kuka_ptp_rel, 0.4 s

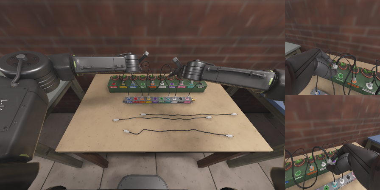R joints 101 50 -106 111 41 -60 132, 618 -166 1064, 43 48 -76, 77 -64 3, 3, tips 14 28 104, 13 48 105, 5 38 52, -9 36 47, -18 35 42. L joints 101 23 -105 92 46 -65 138, 659 20 1069, 42 -48 -77, -77 -64 -2, 1, tips 12 -30 104, 14 -50 105, 6 -38 52, -8 -36 47, -18 -35 42. Torso joints 739. Base. Camera 134 -1 1409, 68 1 -73, 1 -100 0

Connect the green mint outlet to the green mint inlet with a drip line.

R: PTP_REL {A1 -1.31, A2 -0.13, A3 1.56, A4 0.23, A5 -2.63, A6 0.09, A7 3.69}
R: GRIP(0.0)
R: SET_thumb({thumb_x -1.0, thumb_y -7.6, thumb_z 3.9})
R: SET_index({index_x -1.6, index_y 7.5, index_z 4.7})
L: PTP_REL {A1 -1.45, A2 -1.62, A3 1.76, A4 -1.79, A5 -2.58, A6 0.14, A7 2.94}
L: GRIP(0.0)
L: SET_thumb({thumb_x 0.2, thumb_y 1.7, thumb_z 1.4})
L: SET_index({index_x 0.0, index_y -1.5, index_z 1.5})
